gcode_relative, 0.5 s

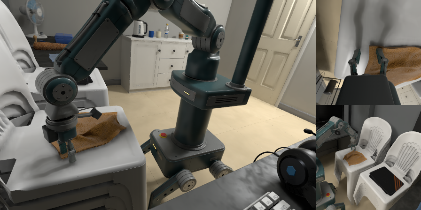R 593 229 693, 0 0 -100, 47 -89 0, 37. Base. Camera 546 653 1054, -40 -81 -44, -91 39 11

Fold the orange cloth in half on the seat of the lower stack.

G91 G1 X5.3 Y-10.9 Z-2.3 A-0.2 B0.2 C0.0 S7.1
